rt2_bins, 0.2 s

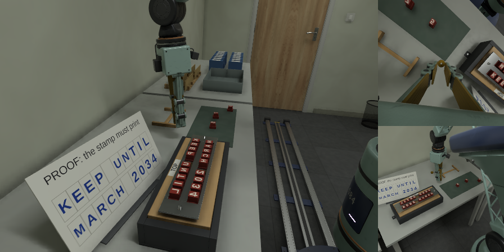R 697 -97 81, -10 0 -99, -50 86 5, 25. Base. Camera 512 624 413, 18 -88 -43, -98 -21 3

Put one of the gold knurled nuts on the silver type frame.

0 124 133 136 134 126 189 227 128 128 128
